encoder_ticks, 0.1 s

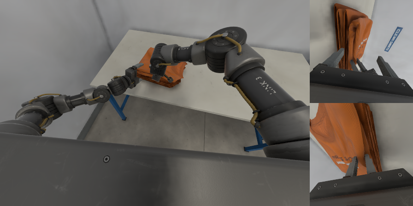R joints 89 -8 -117 69 -57 -27 98, 663 24 92, 60 0 -80, -75 34 -56, 23. L joints 43 42 -73 108 11 -37 -34, 627 142 133, 85 -42 -31, 27 -14 95, 99. Torso joints 762. Base. Head 5 60. Camera 117 6 641, 50 4 -87, 9 -100 0
3066,1956,716,2834,1398,1735,3165,23,2532,2521,1216,3282,2176,1629,1659,99,762,0,0,2048,2105,2730

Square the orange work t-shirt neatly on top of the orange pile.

3064,1956,715,2834,1399,1734,3166,21,2532,2521,1216,3282,2176,1629,1659,99,762,0,0,2048,2104,2730
